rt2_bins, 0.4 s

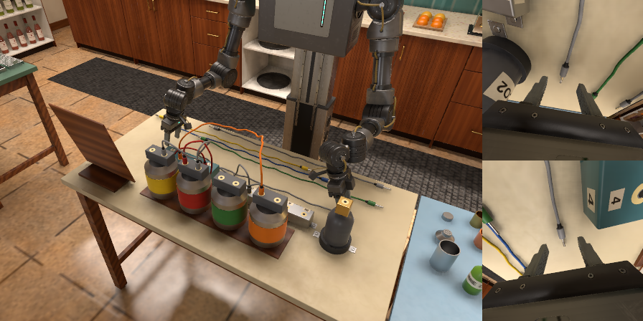R 448 -411 57, 3 -23 -97, 100 -1 3, 57. L 458 350 57, 0 36 -93, -100 1 0, 57. Base. Camera 1361 451 935, -67 -38 -63, -50 87 0

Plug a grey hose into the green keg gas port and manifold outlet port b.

0 129 132 116 110 129 125 197 128 124 115 145 129 128 192 128 128 128
